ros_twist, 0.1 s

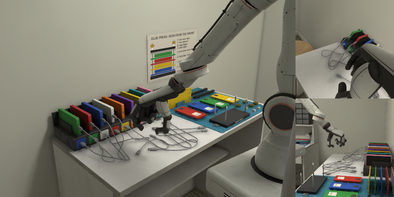R 469 195 107, -3 13 -99, 83 55 5, 27, tips 24 33 154, 24 100 156, 8 62 105, -14 57 94, -30 55 85. Base. Camera -309 700 572, 79 -51 -34, -55 -84 -2

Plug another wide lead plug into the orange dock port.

twist: {linear: {x: -0.004, y: -0.007, z: 0.003}, angular: {x: 0.00, y: 0.00, z: 0.00}}
gripper: {position: 0.027}
thumb: {thumb_x: 0.000, thumb_y: 0.000, thumb_z: 0.000}
index: {index_x: 0.000, index_y: 0.000, index_z: 0.000}
middle: {middle_x: 0.000, middle_y: 0.000, middle_z: 0.000}
ring: {ring_x: 0.000, ring_y: 0.000, ring_z: 0.000}
little: {little_x: 0.000, little_y: 0.000, little_z: 0.000}
cmd_vel: {linear: {x: -0.081, y: -0.171}, angular: {z: -0.02}}
